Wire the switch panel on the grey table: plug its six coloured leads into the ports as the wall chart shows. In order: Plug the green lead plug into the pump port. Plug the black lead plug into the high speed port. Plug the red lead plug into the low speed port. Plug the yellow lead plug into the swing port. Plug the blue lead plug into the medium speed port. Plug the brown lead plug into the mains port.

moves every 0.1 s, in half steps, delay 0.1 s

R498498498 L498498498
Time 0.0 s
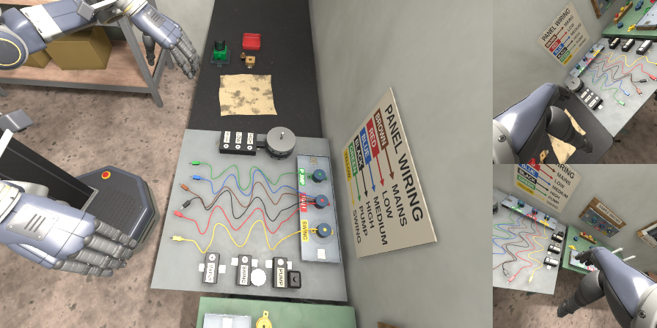C563 R441606269500600500594500466096t515488623i521606624m504606625r487607622l472604602e384622286 L454610377500600500406500534096t515512623i521394624m504394625r487393622l472396602e396606438

B503499503
B511498509
B522497519
B533496528
B541495535
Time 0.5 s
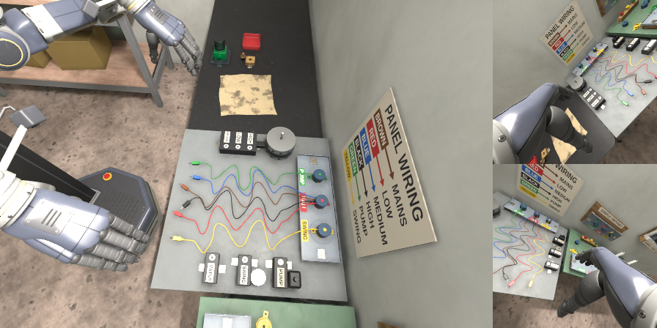C563 R449605271500600500595500470096t515488623i521606624m504606625r487607622l472604602e389622286 L457610380500600500405500530096t515512623i521394624m504394625r487393622l472396602e397606438

B547494539
R496500500 B551493542
B552493544
B550494543
B546495540
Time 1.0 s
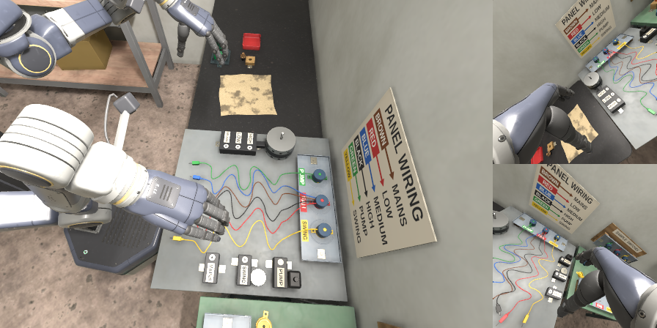C563 R482606282499600500599501485096t515488623i521606624m504606625r487607622l472604602e420622287 L474610390500600500401500515096t515512623i521394624m504394625r487393622l472396602e404606439

L494498501 B540495534
B532495527
B522497519
B511499510
hold
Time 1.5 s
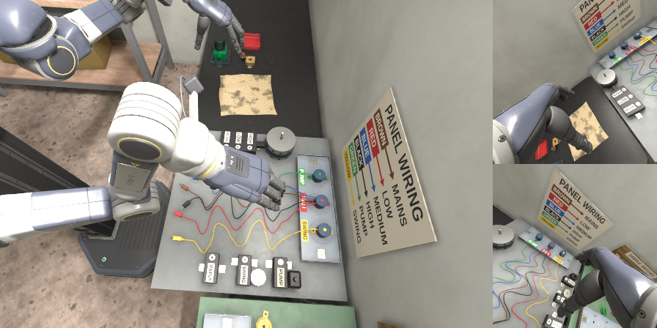C563 R504606292499600500600501495096t515488623i521606624m504606625r487607622l472604602e443622292 L484610399500600500400500505096t515512623i521394624m504394625r487393622l472396602e409606441

hold
hold
hold
hold
hold
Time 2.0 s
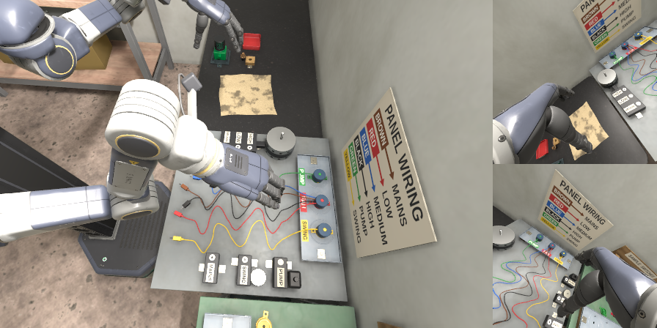C563 R503606293500600500600500495096t515488623i521606624m504606625r487607622l472604602e444622292 L484610399500600500400500505096t515512623i521394624m504394625r487393622l472396602e410606441

hold
hold
hold
hold
E490508
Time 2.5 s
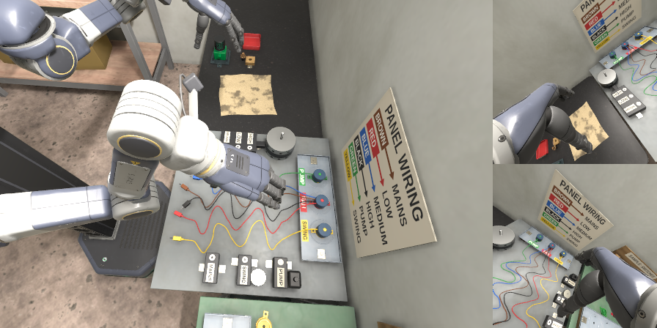C563 R503606293500600500600500495096t515488623i521606624m504606625r487607622l472604602e444622292 L484610400500600500400500505096t515512623i521394624m504394625r487393622l472396602e410606441

E466527
E438548
E421561
E427556
E452537
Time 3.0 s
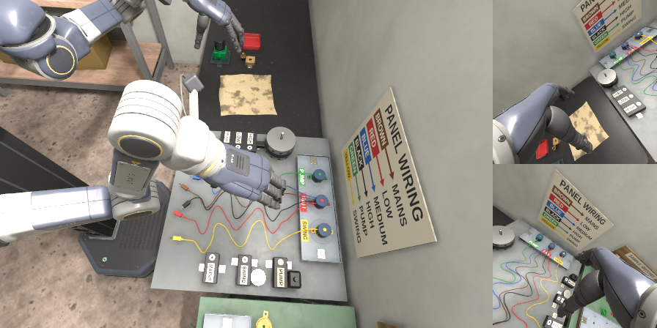C563 R503606293500600500600500495096t515488623i521606624m504606625r487607622l472604602e444622292 L484610399500600500400500505096t515512623i521394624m504394625r487393622l472396602e410606441

hold
hold
hold
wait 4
Li499500500m500508500r500502501
Li497500500m500530494r500525500l501510505
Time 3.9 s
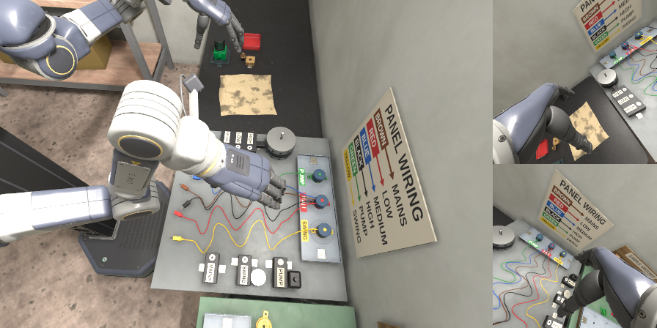C563 R503606293500600500600500495096t515488623i521606624m504606625r487607622l472604602e444622292 L484610399500600500400500505096t515512623i521394624m504394625r487393622l472396602e410606441

Li495500500m501552474r501555484l504540505
Li495500500m502550454r502558458l507562483
Lm502528458r502536447l506550456
Ll503522457
Ll500501475
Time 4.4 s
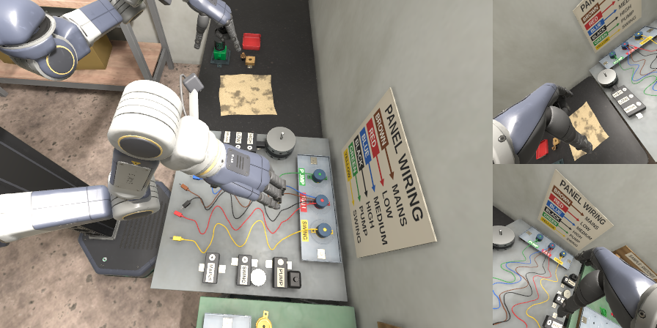C563 R503606293500600500600500495096t515488623i521606624m504606625r487607622l472604602e444622292 L484610400500600500400500505072t515512623i515395624m506455582r489459582l478460585e410606441

Lr500500496l500500494
Ll501500498
Ll501500498
Ri499500500m500490500r500497501
Ri497500500m500466493r500476499l501488505
Ri495500500m501446471r501442481l504457504
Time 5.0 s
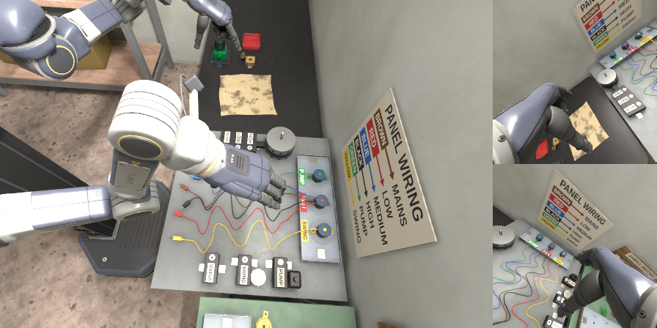C563 R503606293500600500600500495096t515488623i521606624m504604625r487606622l472604602e444622292 L484610399500600500400500505072t515512623i515395624m506456575r490460566l479461560e410606441

Ri495500500m502452457r502441455l507438480
Rm501475463r502465451l505452456
Rr501491469l502480458
Rm501498493l501498479
Rm501500495
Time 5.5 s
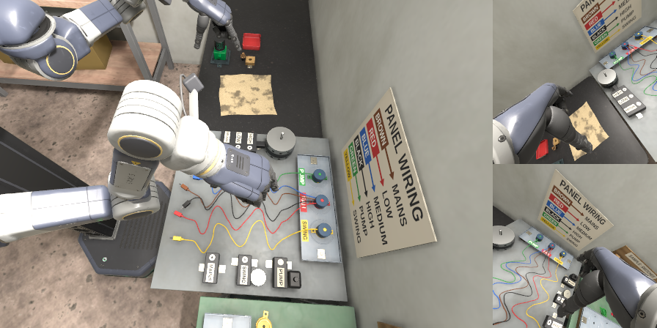C563 R503606293500600500600500495072t515488623i515605624m506544580r489540572l478538568e444622292 L484610399500600500400500505072t515512623i515395624m506456575r490460566l479461560e410606441

Rm500500496r501500498l501500498
R495500493500496498500t500505502i500489502r501500496l500501497 L495500493500502502500t500495502i500511502
R491502479499486494500t500512502i500483502 L490504473499510506500t500488502i500517502
R484508462496476488500t500511501i500485501r500500498 L482514450496520511500t500489501i500515501
R478520447495462481500t500512500i500489500 L476530431492530517500t500488500i500511500
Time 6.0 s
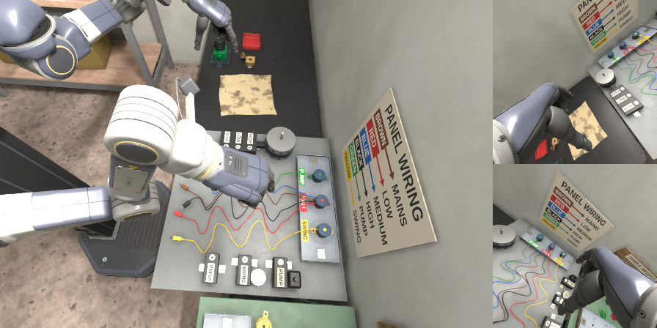C563 R503606291502600499600498500061t515493624i515595626m506543575r490540567l479539560e444624291 L483611397498600499400498508061t515507624i515405626m506456575r490460566l479461560e411606440

R474534437492450477500t500510500i500489500 L472548421491538524500t500491500i500511500
R472546431492442475500t500511500i500489500 L471564417489544524500t500489500i500511500e531536477
R471554429492440473500t500511500i500489500 L472576419487546524500t500489500i500511500e523544478
R471560429492438471500t500509500i500488500 L472582423487548522500t500490500i500512500
R472564431492438471500t500509500i500489500 L475584427485548520500t500491500i500511500
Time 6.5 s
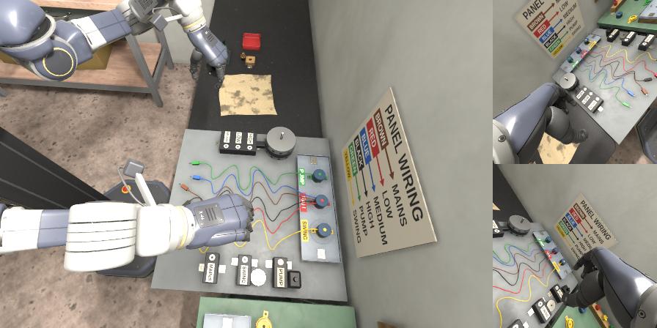C563 R497616275524597499587479545033t515511625i515576626m506543574r490540566l479539560e438640279 L475625377476597496412481543034t515489625i515424626m506456575r490460566l479461560e418614435

R474566431492438471500t500509500i500494500 L476588431483550521500t500491500i500506500
R474568433491436469500t500510500i500496500e463544439 L476592435481548519500t500490500i500504500
R476568437492436471500t500501499i500496499e458540421 L478594436478548517500t500499499i500504499
R477564443492438471500t500509498i501487497m500500498r500501498l500500498e457532413 L479596440476548518500t501490498i502513497m500500498r500500498l500500498
R480556450492442473500t500505500i500499500m501500500r500501500l501500500e462520419 L480598444476546516500t500495500i500500499m499500500r501500500l500500499
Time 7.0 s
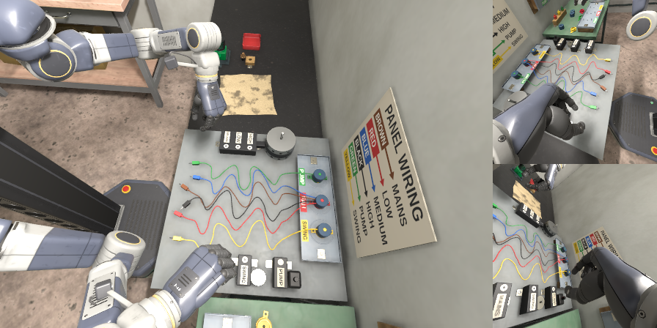C563 R492634257547587512539467586015t515524625i515565626m506543574r490540566l479539560e428654263 L468650359456590495446478581015t515476625i515435626m507456575r490460566l479461560e423631425

R484546462492448477500t501508499i501495499m500500499r500500499l500500499e469508430 L482598450474544514500t500493499i500504499m500500499r500500499
R488534472495460482500t500500501i499506501m500500501r500500501l500500501e475502443 L486592462474542514500t499501501i499493502r500500501
R491524481496474486500e481500456 L490580473475536512500t499501500m500500501l500500501
R497512490497486492500t499498501e491500477 L494560485481526507500m500500501
L495540495486518504500
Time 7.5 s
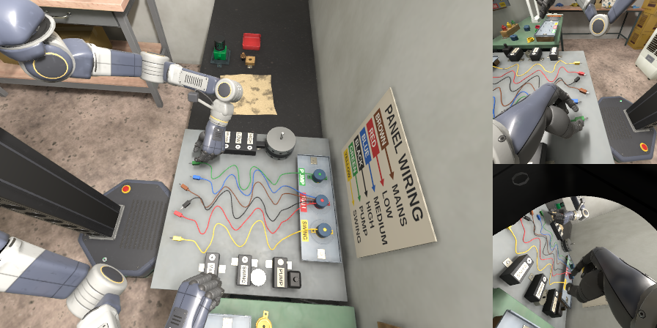C563 R488645248555578529494469595009t515529624i515563625m506543574r490540566l479539560e419657245 L464675346442581496485494599010t515471624i515436626m506456574r490460566l479461559e426643412

L496518501
L498504502498502500500
L500498500
hold
R498498500
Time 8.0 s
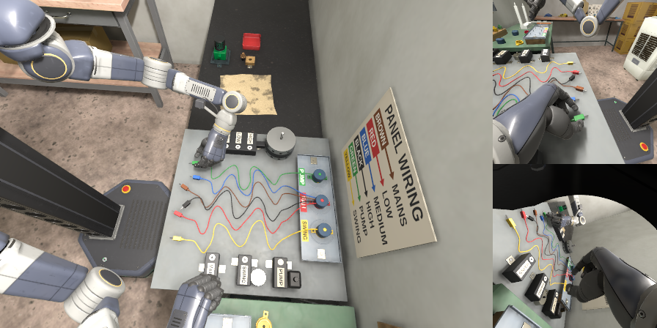C563 R488646247555578530491469595010t515528625i515564625m506543574r490540566l479539560e419656244 L463681346439579496493500600010t515471624i515435626m506456575r490460566l478461560e428645409

hold
R496498501
R496496501 L498498502
hold
L498498500
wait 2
L498508500
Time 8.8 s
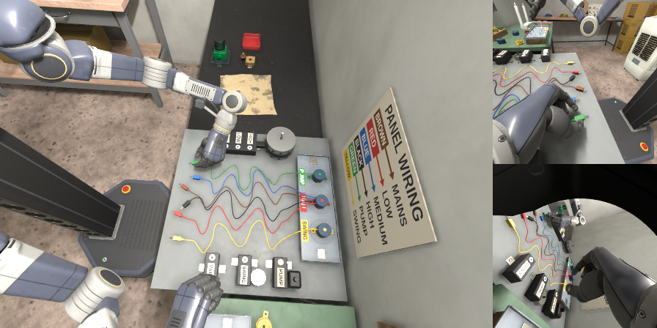C563 R488645247555578530492469595010t515528625i515564625m506543574r490540566l479539560e419656244 L464680346439579496493500600010t515471624i515435626m506456575r490460566l478461560e428645409

L498522502
L500524502
L498518502
L498508500
L498502500
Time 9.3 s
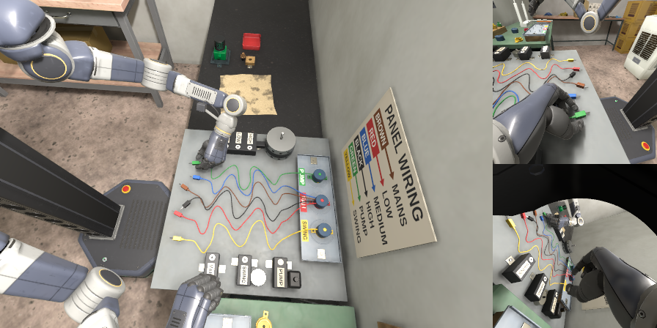C563 R488645247555578530492469595010t515528625i515564625m506543574r490540566l479539560e419656244 L464685346439579496493500600010t515471624i515435626m506456575r490460566l478461560e427646408

hold
hold
Lt499496501i500506500
hold
Lt500495500i501507499
Lt499493499i501507499
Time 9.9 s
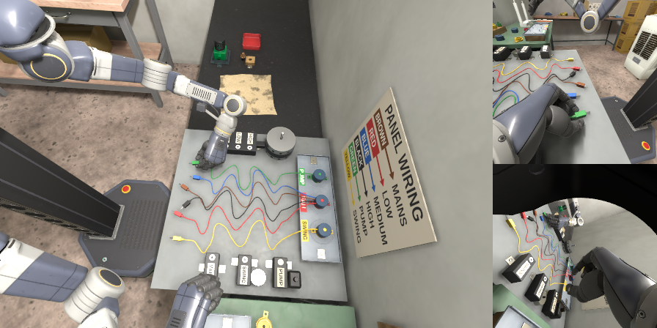C563 R488645247555578530492469595010t515528625i515564625m506543574r490540566l479539560e419656244 L464685346440580496493500600006t516470625i516440626m506456575r490460566l478461560e427646408

Lt499493499i501506500
Lt499497499i500501500
Lt499492497i501506497m500500499r500500499l500500499
Lt500487496i502511495m500500497r500500497l501500497
L500494498499502496500t500485495i502513494
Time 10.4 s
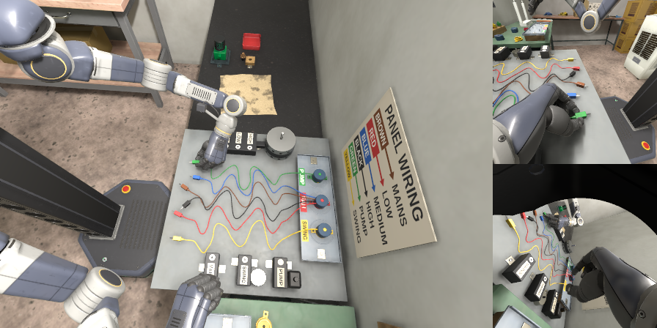C563 R488645247555578530492469595010t515528625i515564625m506543574r490540566l479539560e419656244 L464685346439579496493500600002t517467624i516444625m506456574r490460565l478461559e427646408

L504476489499504490500i502513495m500500497r500500497l501499497
L515456476497504480500t500489497i502510497m500500497r500500497l501499497
L533446453495506468500t500493498i501506498m500500497r500500497e529474494
L548446432494508460500t500494498m500500497r500500497l500500498e544466481
R498500500 L556452417493510456500m500500497r500499498l500500498e548468469
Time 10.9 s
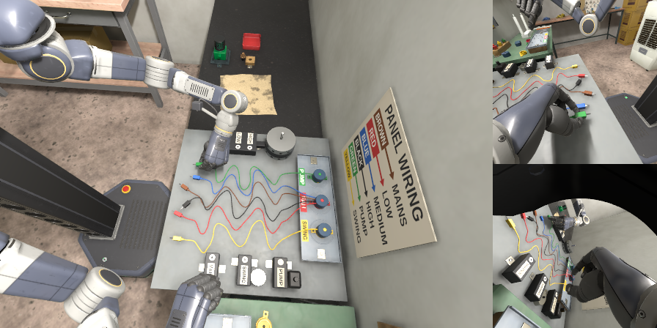C563 R488645247555578530492469595010t515528625i515564625m506543574r490540566l479539560e419656244 L470676338455589496498503600001t516466624i516443625m507456569r490460560l479460555e430643408

L560460412493510453500t500492498i501508498m500500497r500499498l500499498e547472461
L563466410491510451500t500490497i501509497m500500497r500499498e542474457
L564472412491510451500t501489497i502511496m500500497l500499499e538476454
L564476412493510451500t501487496i502512495r499499498l500499499e535478448
L565480409493510451500t501486496i502513495m500499498l500499499e530480447
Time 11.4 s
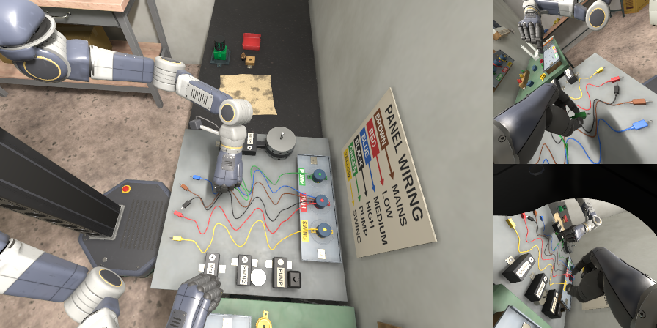C563 R488645247555578530492469595010t515528625i515564625m506543574r490540566l479539560e419656244 L489667314497600492511508599001t516466624i516444625m507456564r490459557l479459552e442635398

L565486409491510451500r500499499e526484444
L568488411491510451500r500498499
L568492411492510449500
L568496411492510449500
L568500411490510449500
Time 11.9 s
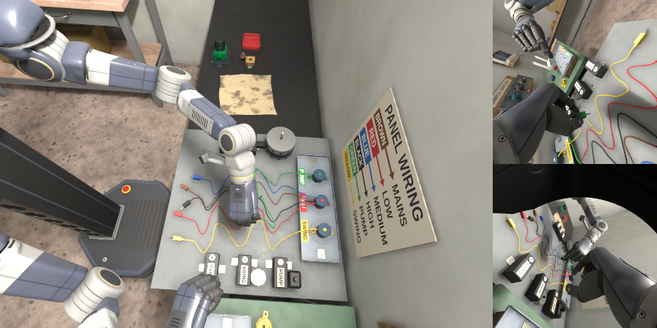C563 R488645247555578530492469595010t515528625i515564625m506543574r490540566l479539560e419656244 L509663288539590484524507597002t516466624i516444625m507455563r490457556l478458551e449630382

L566506413491510451500
L559514422493510455500
L549518436494508458500
L534526456495506466500
L521528479496504476500
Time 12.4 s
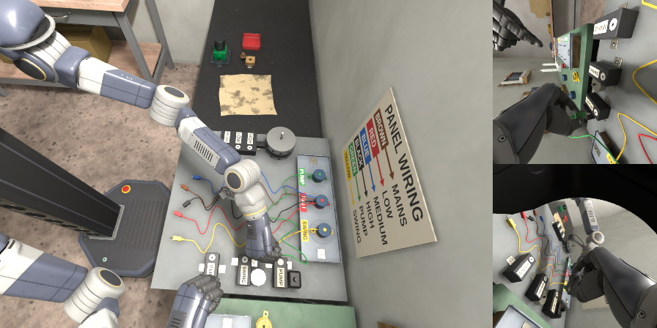C563 R488646247555578530492469595010t515528625i515564625m506543574r490540566l479539560e419656244 L526665266570566473535501594002t516466624i516444625m507455563r490457556l478458551e450630362

L507518495
Lt502489497i502510496
Lt501494498i501506498
Lm500501501r500501501
Li501506498l500501501
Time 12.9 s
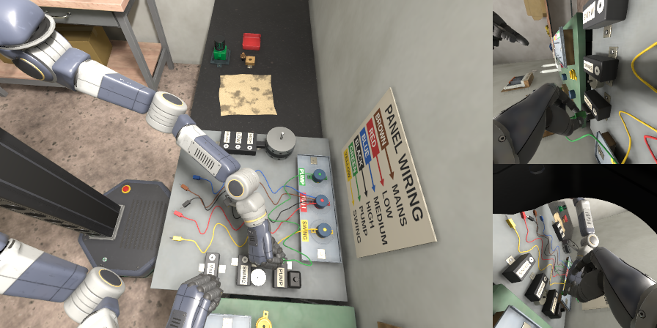C563 R488645247555578530492469595010t515528625i515564625m506543574r490540566l479539560e419656245 L528668264574561471536500593002t516467624i516444625m507455563r490457556l478458551e448632357

L498498502m500501501
L496498503m500500501r500500501
hold
L497498505
hold
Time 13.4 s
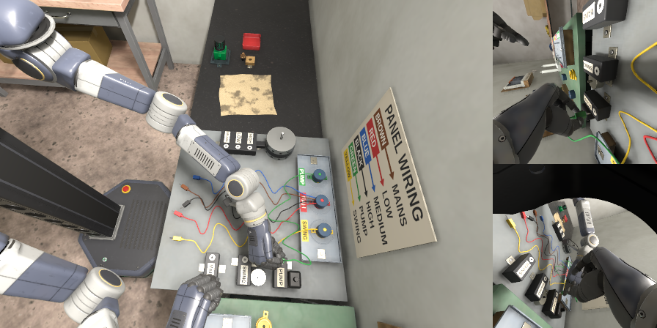C563 R488645247555578530492469595010t515528625i515564625m506543574r490540566l479539560e419656244 L528668265574561471536500593002t516467624i516443625m507455565r490458557l478459552e448632357

hold
hold
L498500500494500499500
L502504500488500500500t501490497i502510496m500500501
L500508502490500501500t501485495i502515494m499500500
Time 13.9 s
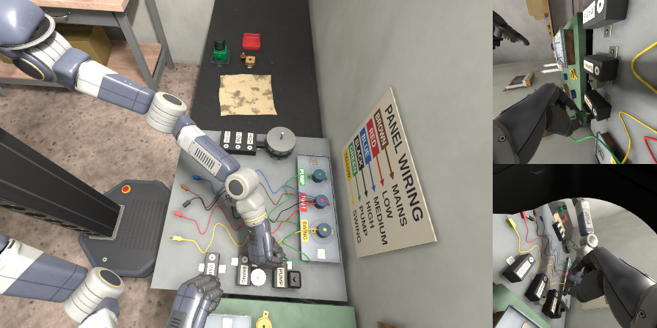C563 R488645247555578530492469595010t515528625i515564625m506543574r490540566l479539560e419656244 L529668264574560470536502593002t516467624i516443625m507455565r490458558l478459552e447633358

L498508502m500500499r500500499l501499499
L498508502m500500498r500499499
L498508502l500499499
L496508503r500499499
L496508503
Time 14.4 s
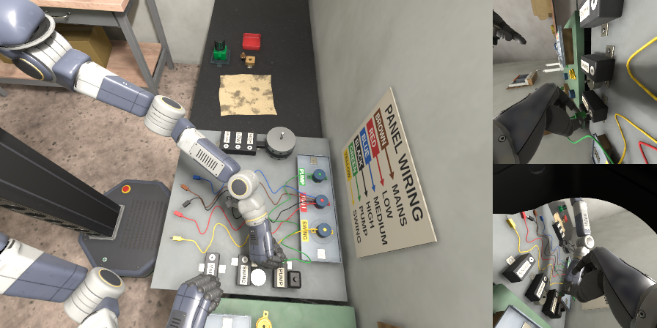C563 R488645247555578530492469595010t515528625i515564625m506543574r490540566l479539560e419656244 L529671264574559468536505593001t516466624i516444625m507455563r490457557l478458551e446635356

hold
Lt502484495i503516494
Lt503480493i504519492
Lt503477491i504522490
Lt503475490i502526487
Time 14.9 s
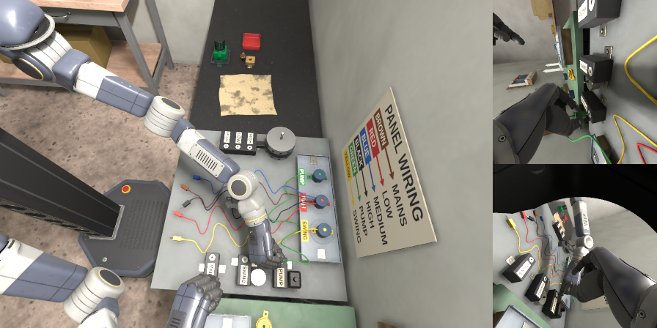C563 R488645247555578530492469595010t515528625i515564625m506543574r490540566l479539560e419656244 L529671264574559468536506593000t516465624i522444625m507455563r490457556l478458551e446635356

Lt504472488i501529484
Lt506469486i504531482
Li506531483
Lt506469485i506530483
L498502502
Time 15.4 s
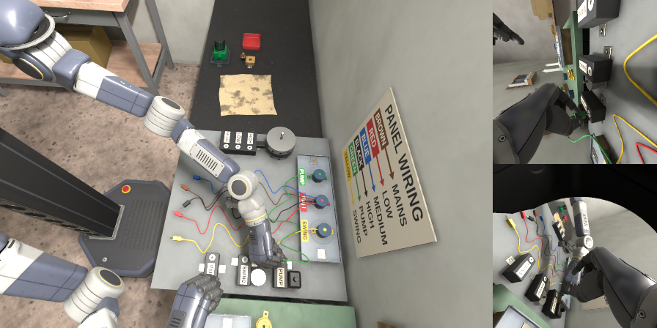C563 R488645247555578530491469595010t515528625i515564625m506543574r490540566l479539560e419656245 L529672264574559468536506593000t515465624i516444625m507456563r490457556l478458551e446635356

L499506504
L499508504
L499510506500500500500
L499512506
L501514506
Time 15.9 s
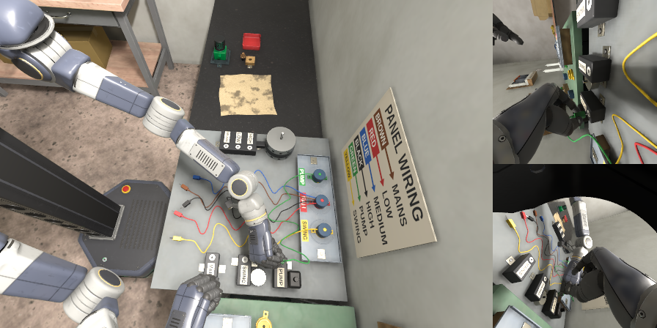C563 R488645247555578530491469595010t515528625i515564625m506543574r490540566l479539560e419656244 L529672265574559467536506593000t515464624i516444625m507456563r490457556l478458551e445635356

L501516506
L501514506
L501516508
L501518508
L501522510500500502500t507471486
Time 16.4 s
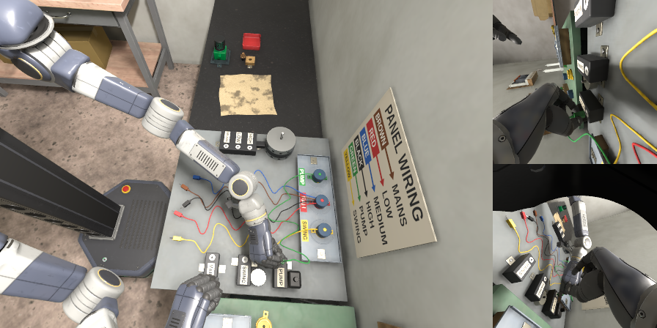C563 R488645247555578530491469595010t515528625i515564625m506543574r490540566l479539560e419656244 L529673265574558467536506593000t515464624i516443625m507456563r490457556l478458551e445636355

L501524510
L501524510
L501526510
L501530510t504470485
L501530510
